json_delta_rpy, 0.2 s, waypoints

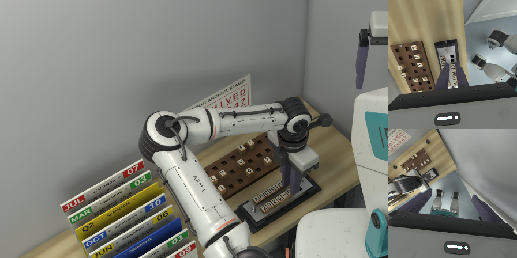R 440 -32 1188, 0 0 -100, 0 -100 0, 128. L 423 164 840, 0 -1 -100, -77 -63 1, 20. Camera -490 200 2149, 63 13 -76, 10 -99 -9

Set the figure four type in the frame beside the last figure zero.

{"right": {"position": {"x": 0.0, "y": 0.1, "z": 0.0}}, "left": {"position": {"x": 15.7, "y": 26.6, "z": 8.0}, "rotation": {"roll": 0.0, "pitch": 0.1, "yaw": 0.0}, "grip": 0.20}}
